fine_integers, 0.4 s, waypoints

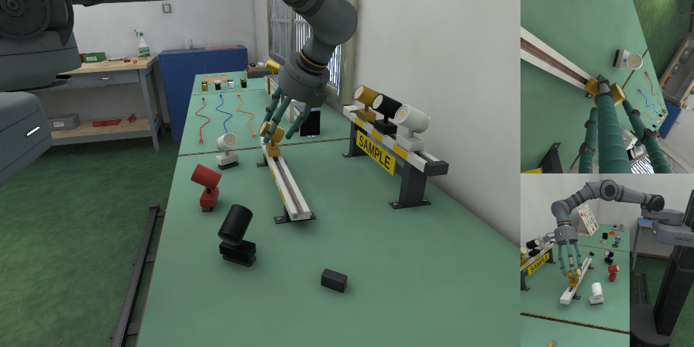R 542 444 111, -33 45 -83, -93 -1 36, 66. Camera 411 -356 382, 10 90 -44, 99 -13 -5
54177,44375,11079,-19931,21675,8878,6572

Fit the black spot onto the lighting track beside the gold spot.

54579,42201,13434,-19981,21723,8701,6570
